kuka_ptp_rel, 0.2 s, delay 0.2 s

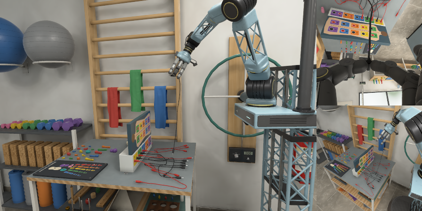R joints -57 40 -114 125 -109 -78 6, 567 -154 1395, 52 14 -84, -10 99 10, 4, tips 0 -15 158, 30 95 176, 0 12 161, -30 94 176. Torso joints 665. Camera 542 1211 1394, 10 -98 -15, -99 -10 -4

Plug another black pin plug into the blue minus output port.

PTP_REL {A1 0.17, A2 1.08, A3 -0.42, A4 0.57, A5 0.76, A6 0.90, A7 2.08}
GRIP(0.0)
